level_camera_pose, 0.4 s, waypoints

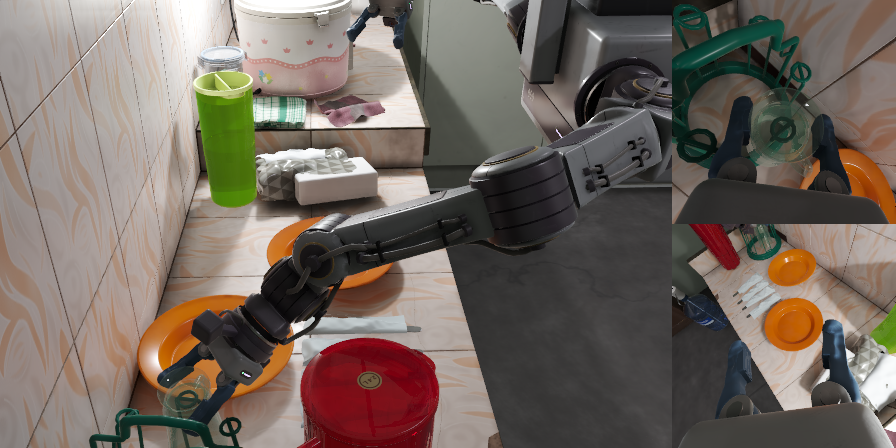R 67 353 1173, -38 55 -75, -90 -1 44, 72. L -175 572 541, -71 60 -37, -52 -11 85, 60. Base. Camera 1414, 0 53 85, 100 0 0
R517588543462555425410499544072 L456643385429560463448489585060 B500500500

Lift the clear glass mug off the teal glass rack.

L456640385429560463448490585050 B501499500
